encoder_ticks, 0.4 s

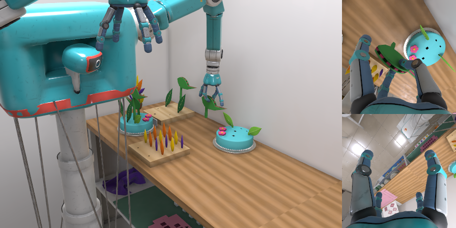R joints 105 18 -50 69 97 -115 -12, 418 21 604, 0 0 -100, 0 100 0, 126, tips 0 -73 123, 72 0 123, 0 72 123, -72 0 123. L joints -18 114 -86 99 38 20 -40, -54 674 204, -2 -2 -100, 0 100 -2, 8, tips 0 9 122, 75 0 122, 0 -13 123, -75 0 122. Torso joints 680. Base. Camera 1095 -338 738, -77 53 -37, 57 82 -1
3244,2247,1476,2838,3150,735,1912,126,0,-73,123,72,0,123,0,72,123,-72,0,123,1843,3350,1070,3180,2480,2281,1591,8,0,9,122,75,0,122,0,-13,123,-75,0,122,680,0,0,2048

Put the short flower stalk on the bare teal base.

3244,2248,1476,2838,3150,735,1912,126,0,-73,123,72,0,123,0,72,123,-72,0,123,1798,3329,1320,3106,1937,2290,2197,0,0,-16,103,75,0,122,0,22,93,-76,0,122,680,0,0,2048
